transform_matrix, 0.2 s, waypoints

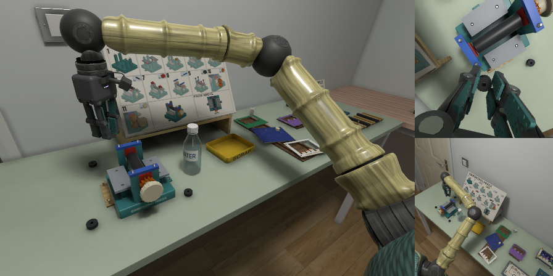R 799 -194 189, 0 0 -100, -5 100 0, 21. Base. Camera 396 201 458, 25 -83 -49, -95 -31 5
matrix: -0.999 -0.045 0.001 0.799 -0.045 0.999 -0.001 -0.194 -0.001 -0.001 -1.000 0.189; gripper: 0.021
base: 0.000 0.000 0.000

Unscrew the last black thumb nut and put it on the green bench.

matrix: -0.729 0.685 0.003 0.834 0.685 0.729 0.000 -0.140 -0.002 0.002 -1.000 0.179; gripper: 0.012
base: 0.001 0.000 0.000
